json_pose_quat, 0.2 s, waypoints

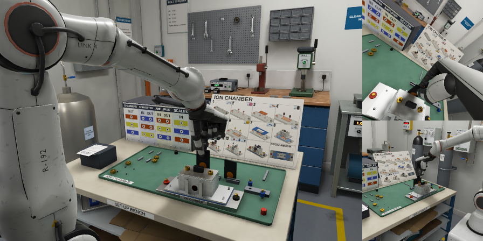R 605 -74 156, 7 -1 -100, 99 -11 7, 0, tips 22 57 176, 24 79 178, 9 64 89, -14 61 80, -31 59 72. Base. Camera -169 -343 491, 88 40 -27, 40 -91 -3
{"arm": {"position": [0.605, -0.074, 0.156], "rotation": [0.024, 0.746, 0.665, 0.023], "gripper": 0.000, "thumb": [0.022, 0.057, 0.176], "index": [0.024, 0.079, 0.178], "middle": [0.009, 0.064, 0.089], "ring": [-0.014, 0.061, 0.080], "little": [-0.031, 0.059, 0.072]}, "base": [0.000, 0.000, 0.000]}

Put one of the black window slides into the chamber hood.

{"arm": {"position": [0.605, -0.074, 0.151], "thumb": [0.022, 0.066, 0.173], "index": [0.025, 0.070, 0.174], "ring": [-0.015, 0.060, 0.080]}}
